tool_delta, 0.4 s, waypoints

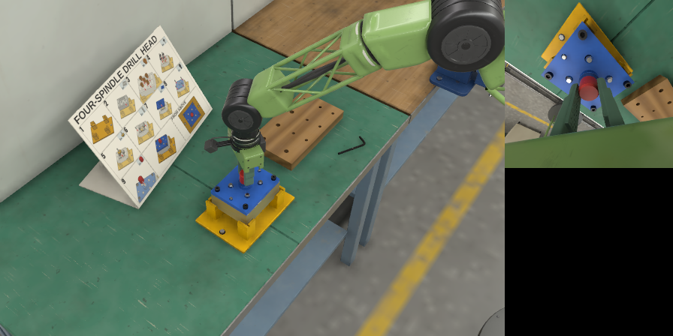R -14 1070 898, 0 100 0, -37 0 93, 29. Base. Camera 1202, 0 75 66, 100 0 0

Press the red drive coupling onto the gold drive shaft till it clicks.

R500500516500500499490 B500500500
